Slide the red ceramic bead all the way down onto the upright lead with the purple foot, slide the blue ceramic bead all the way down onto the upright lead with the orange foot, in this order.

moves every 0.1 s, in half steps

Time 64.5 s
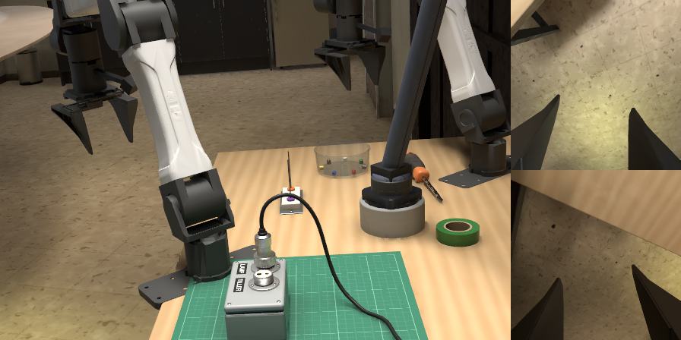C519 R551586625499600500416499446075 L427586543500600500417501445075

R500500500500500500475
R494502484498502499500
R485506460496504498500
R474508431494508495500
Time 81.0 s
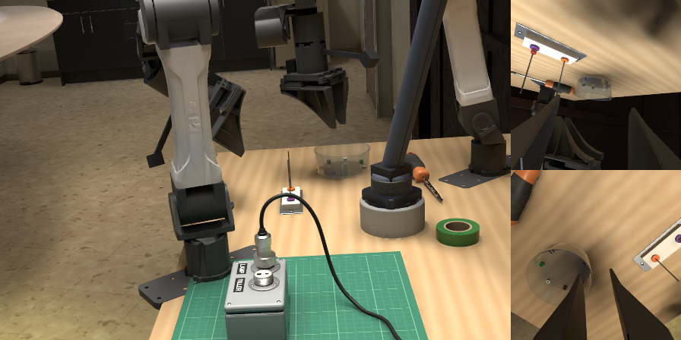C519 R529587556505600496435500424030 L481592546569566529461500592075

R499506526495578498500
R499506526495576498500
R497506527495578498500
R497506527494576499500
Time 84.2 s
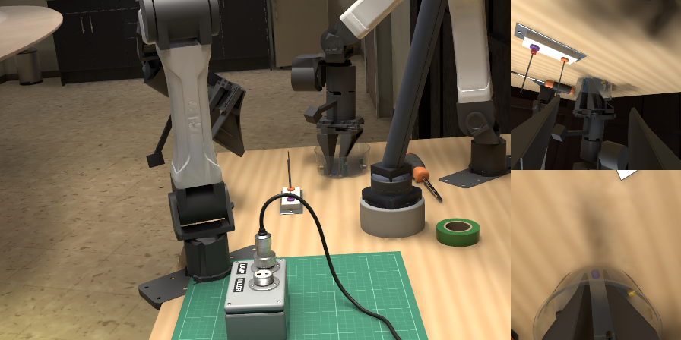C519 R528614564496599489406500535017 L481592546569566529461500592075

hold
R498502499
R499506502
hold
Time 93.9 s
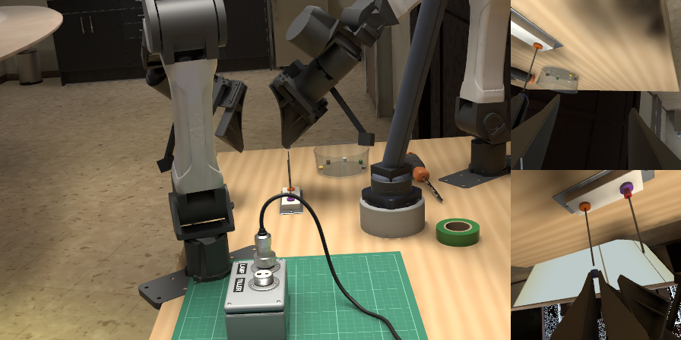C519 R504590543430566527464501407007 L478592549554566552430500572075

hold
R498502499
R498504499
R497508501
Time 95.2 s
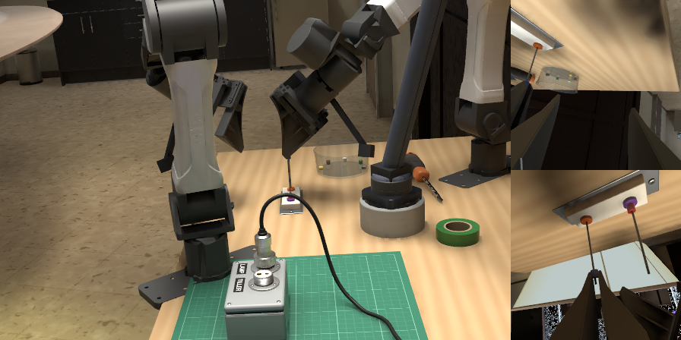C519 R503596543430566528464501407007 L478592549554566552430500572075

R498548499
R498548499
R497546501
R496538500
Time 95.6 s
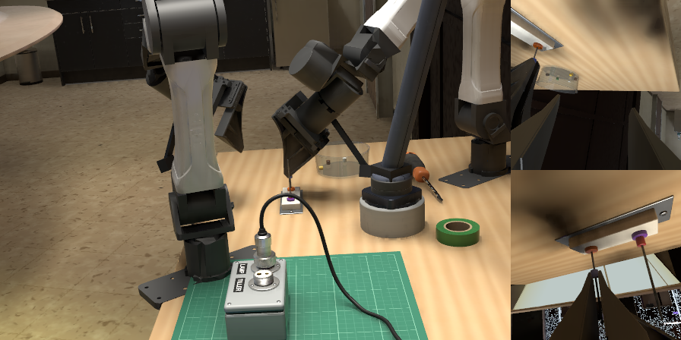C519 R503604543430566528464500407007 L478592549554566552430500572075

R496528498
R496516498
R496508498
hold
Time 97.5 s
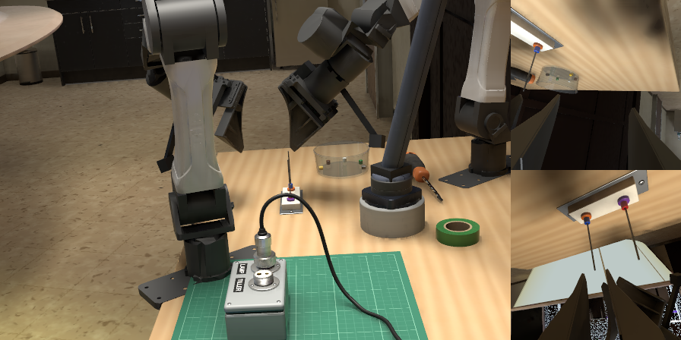C519 R508588541430567527464500407022 L478592549554566552430500572075

R556446507495502487500
R549464504495500487500
R530480502495500491500
R515492500
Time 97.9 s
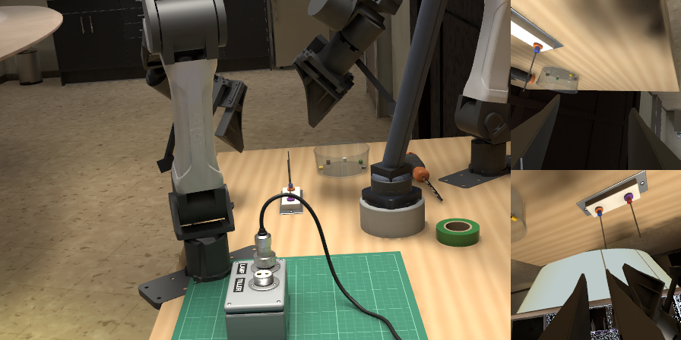C519 R517580543436572525464501407022 L478592549554566552430500572075

R505498498
hold
hold
hold
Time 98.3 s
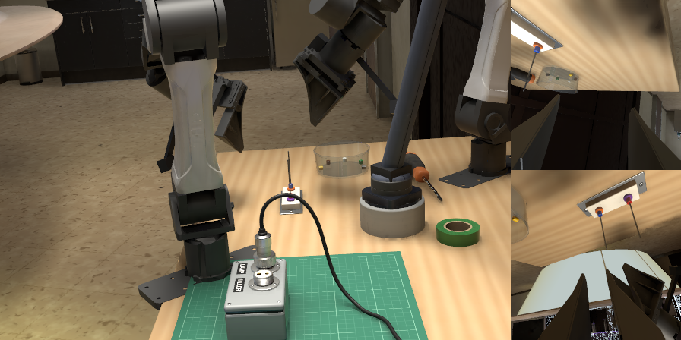C519 R517580543436573525464500407022 L478592549554566552430500572075

hold
hold
hold
hold
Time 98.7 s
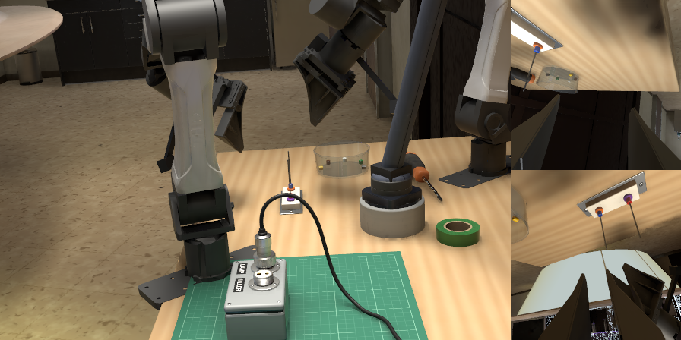C519 R517580543436573525464500407022 L478592549554566552430500572075

done
